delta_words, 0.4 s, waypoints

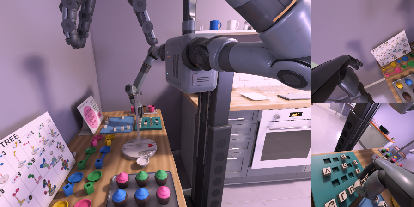R -136 471 1133, 0 100 0, 51 0 -86, 6, tips 16 29 123, 25 60 125, 6 45 64, -14 42 57. L -63 -22 282, 0 100 0, 97 0 23, 96, tips 17 13 122, 29 -106 123, 6 -107 125, -18 -107 121. Base. Camera 549, -1 31 95, 100 3 0

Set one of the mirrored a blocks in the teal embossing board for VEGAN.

R right 65 near 21 ccw 31 close 6t503511497i499488496m500500500r500499501 L right 0 B500500500
